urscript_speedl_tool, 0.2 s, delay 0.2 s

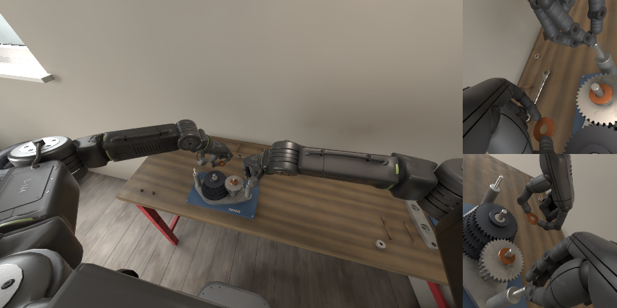R 64 453 326, 1 100 0, -51 0 86, 4, tips 13 30 104, 21 46 106, 6 49 105, -9 36 49, -19 35 44. L -37 473 400, 0 100 1, -86 1 -51, 12, tips 14 -22 91, 15 -55 92, 5 -38 54, -8 -35 49, -18 -35 44. Base. Camera 1425, 0 72 69, 100 0 0

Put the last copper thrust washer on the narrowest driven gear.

speedl(in_tool([0.000, 0.000, 0.000, 0.00, 0.00, 0.00]), a=5) # right
rq_move(255) # right
set_thumb([0.000, 0.000, 0.000]) # right
set_index([0.000, 0.000, 0.000]) # right
set_middle([0.000, 0.000, 0.000]) # right
set_ring([0.000, 0.000, 0.000]) # right
set_little([0.000, 0.000, 0.000]) # right
speedl(in_tool([0.008, 0.029, -0.001, 0.00, 0.00, 0.00]), a=5) # left
rq_move(255) # left
set_thumb([0.000, 0.000, 0.000]) # left
set_index([0.000, 0.000, 0.000]) # left
set_middle([0.000, 0.000, 0.000]) # left
set_ring([0.000, 0.000, 0.000]) # left
set_little([0.000, 0.000, 0.000]) # left
set_base([0.000, 0.000, 0.00])
